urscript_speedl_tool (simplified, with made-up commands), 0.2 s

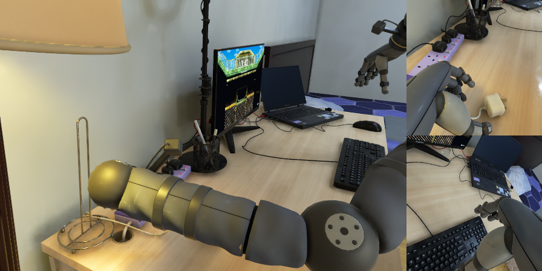R 520 161 912, 0 100 0, -16 0 99, 96, tips 15 -12 123, 21 106 124, 4 106 125, -13 107 122, -28 104 102. L -17 360 528, 64 75 16, 22 1 -97, 44, tips 16 -6 125, 15 -86 125, 6 -44 74, -10 -40 66, -21 -39 60. Camera 452, 1 34 94, 100 -2 0

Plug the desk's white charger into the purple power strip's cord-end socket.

right: speedl(in_tool([0.000, 0.000, 0.000, 0.00, 0.00, 0.00]), a=5)
right: rq_move(0)
right: set_thumb([0.000, 0.000, 0.000])
right: set_index([0.000, 0.000, 0.000])
right: set_middle([0.000, 0.000, 0.000])
right: set_ring([0.000, 0.000, 0.000])
right: set_little([0.000, 0.000, 0.000])
left: speedl(in_tool([-0.016, -0.004, 0.006, -0.05, 0.03, -0.01]), a=5)
left: rq_move(162)
left: set_thumb([0.000, -0.010, 0.000])
left: set_index([0.000, 0.011, 0.000])
left: set_middle([0.000, 0.000, -0.001])
left: set_ring([0.000, 0.000, -0.006])
left: set_little([0.005, 0.000, 0.004])
